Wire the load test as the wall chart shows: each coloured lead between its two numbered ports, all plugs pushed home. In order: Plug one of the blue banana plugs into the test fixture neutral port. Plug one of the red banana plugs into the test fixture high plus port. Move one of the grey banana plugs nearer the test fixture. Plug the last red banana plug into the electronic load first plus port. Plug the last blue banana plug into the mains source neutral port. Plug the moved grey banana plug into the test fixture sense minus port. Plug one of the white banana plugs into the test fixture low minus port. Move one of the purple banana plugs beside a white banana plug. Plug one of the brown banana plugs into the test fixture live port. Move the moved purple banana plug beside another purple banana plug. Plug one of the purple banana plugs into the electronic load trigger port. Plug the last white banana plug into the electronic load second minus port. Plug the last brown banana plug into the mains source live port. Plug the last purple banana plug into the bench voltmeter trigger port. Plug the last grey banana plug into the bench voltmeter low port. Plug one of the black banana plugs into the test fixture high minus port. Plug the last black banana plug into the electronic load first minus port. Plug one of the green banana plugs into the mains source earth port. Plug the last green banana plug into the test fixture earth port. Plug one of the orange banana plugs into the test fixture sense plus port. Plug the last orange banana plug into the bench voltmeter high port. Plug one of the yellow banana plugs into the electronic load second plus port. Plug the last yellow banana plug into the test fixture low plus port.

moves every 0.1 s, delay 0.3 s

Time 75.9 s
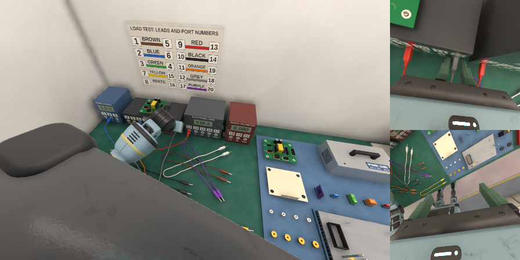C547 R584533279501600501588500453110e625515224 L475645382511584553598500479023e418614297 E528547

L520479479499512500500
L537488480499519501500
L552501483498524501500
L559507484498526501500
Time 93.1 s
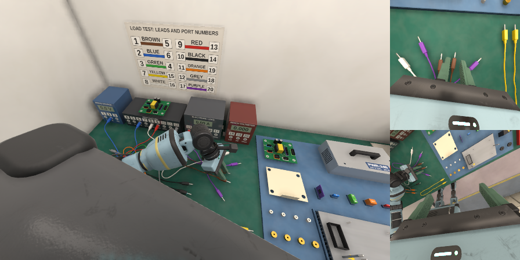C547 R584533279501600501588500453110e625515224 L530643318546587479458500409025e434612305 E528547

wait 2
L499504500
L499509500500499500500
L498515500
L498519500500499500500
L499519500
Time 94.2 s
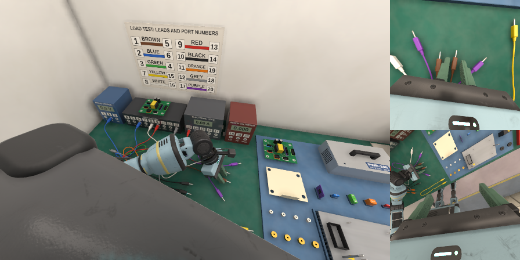C547 R584533279501600501588500453110e625515224 L530651318546586479459500409025e433614302 E528547

L500504500500500501475
hold
L500504500
hold
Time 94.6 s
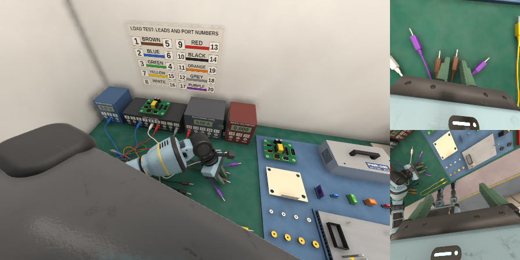C547 R584533279501600501588500453110e625515224 L530653319546586479460500409025e433614302 E528547

hold
hold
hold
L501496502501499500500
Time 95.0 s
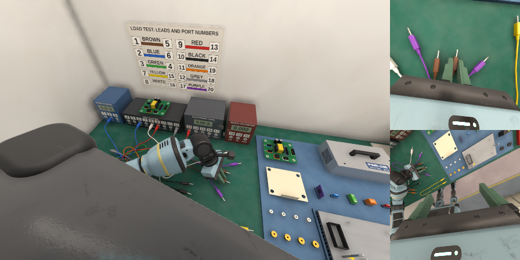C547 R584533279501600501588500453110e625515224 L530653318546586479459499409011e433614302 E528547

L499486503501497500500
L491470507501492500500
L479463512500487500500
L462471520500483499500
L449484527499480499500e454494491
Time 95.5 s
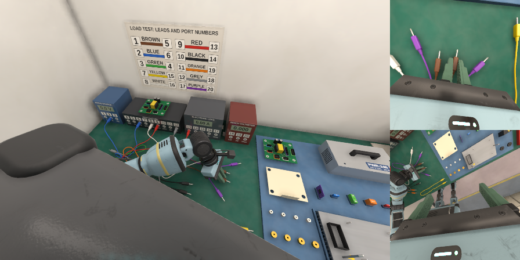C547 R584533279501600501588500453110e625515224 L530651318546587480461500408011e432614302 E528547

L443491531499478500500
L442492532500477500500
L442492532500477500500
L441493531500478500500
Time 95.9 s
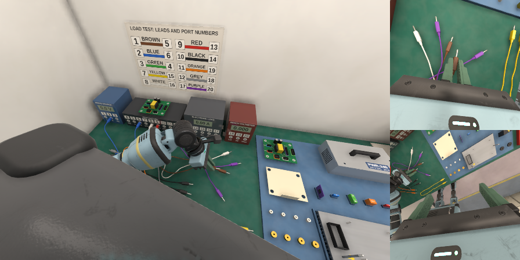C547 R584533279501600501588500453110e625515224 L515639327550586492484500401011e418611302 E528547

L441493532500478500500e460482483
L441494532500478500500e465483482
L442496533501478500500
L442498533501479500500
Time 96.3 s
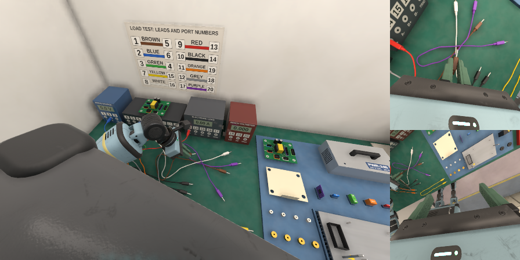C547 R584533279501600501588500453110e625515224 L490636341550586509518500402011e398604296 E528547

L441499533500479500500
L441501533500479500500e484490485
L441502533501478500500e489495487
L441503534501477500500e493498490
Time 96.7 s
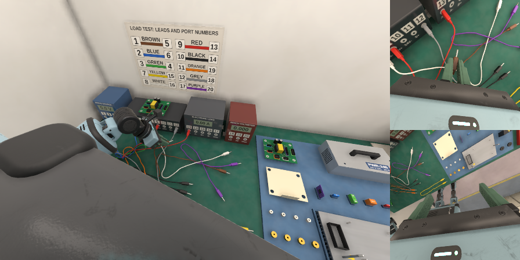C547 R584533279501600501588500453110e625515224 L464634355545586525549500413011e384596289 E528547

L440506535500474500500e498501494
L442507535501472500500
L447513533501472500500
L454517531500473501500
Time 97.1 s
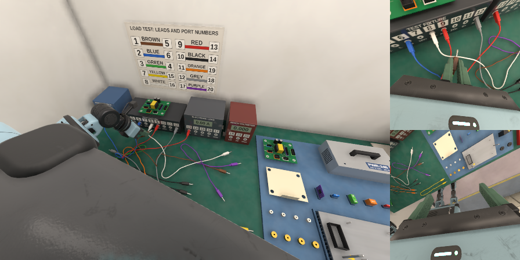C547 R584533278501600501588500453110e625515224 L439635369535586538574500433011e378593283 E528547

L471520524500480501500
L489521515501488500500
L499515508501495500500
L501505505
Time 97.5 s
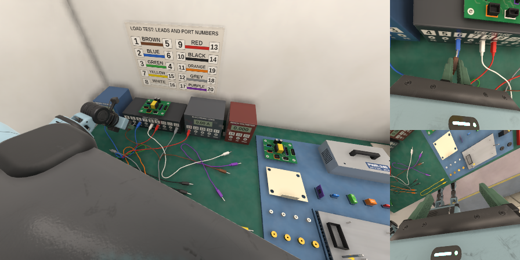C547 R584533279501600501588500453110e625515224 L416640383517586549595499468011e381595284 E528547

hold
L501500501
hold
hold
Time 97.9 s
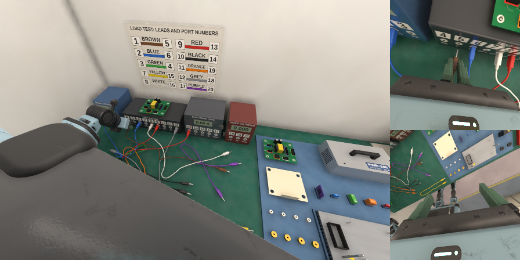C547 R584533279501600501588500453110e625515224 L413646388511585551598500478011e384598286 E528547

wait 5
L501500503500499500500
L502500506500498500500
L502500508
L502500508
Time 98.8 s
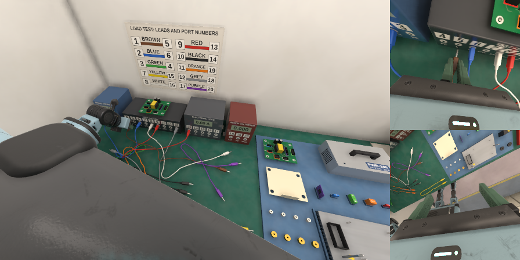C547 R584533279501600501588500453110e625515224 L413646388511585551598500478011e385598287 E528547

L501500510
L502500510
hold
hold
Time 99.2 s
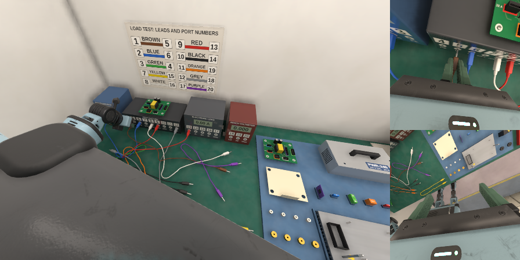C547 R584533279501600501588500453110e625515224 L414646391511585551598500480011e386599289 E528547

hold
hold
L501499504
L501499507
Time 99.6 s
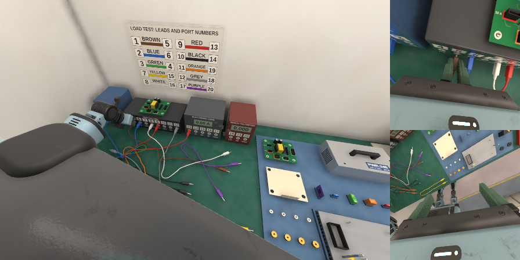C547 R584533279501600501588500453110e625515224 L415646394511586550598500480011e388599292 E528547

L502499510
L502500512
L501500511
hold
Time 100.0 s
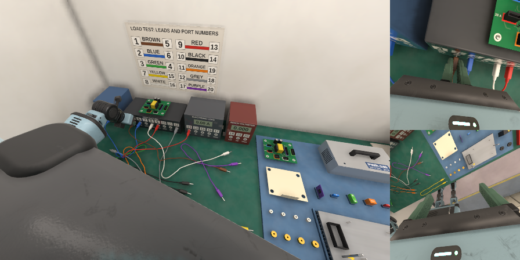C547 R584533279501600501588500453110e625515224 L415646395511586550598500480011e389599293 E528547

L500500504
L500500501
L500500500
L500500500501500500500
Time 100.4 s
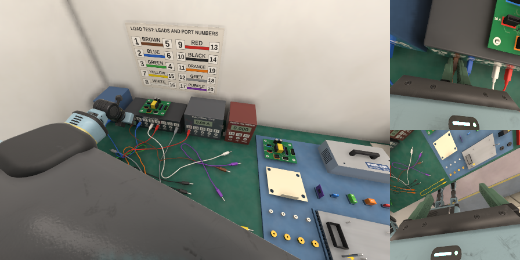C547 R584533279501600501588500453110e625515225 L415646396511586549598500480011e390598295 E528547

hold
hold
L500500501500500500513
hold
L500500500
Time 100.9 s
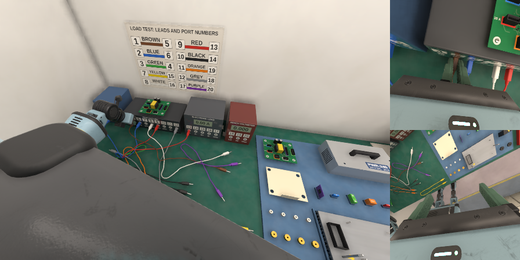C547 R584533279501600501588500453110e625515224 L415646395510586550598500480011e389598294 E528547

hold
L500498499
L499493496500501500500
L501487491500502500500
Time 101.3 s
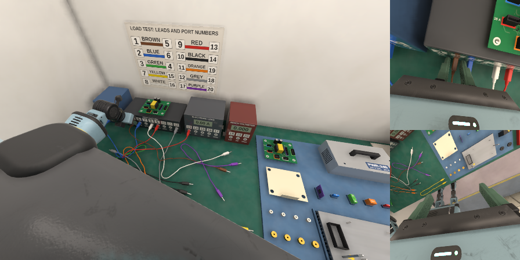C547 R584533279501600501588500453110e625515224 L415646396510586550598500480024e389598294 E528547

L512480482500506500500
L527478475500510500500
L544487473500514500500
L556498474499516500500
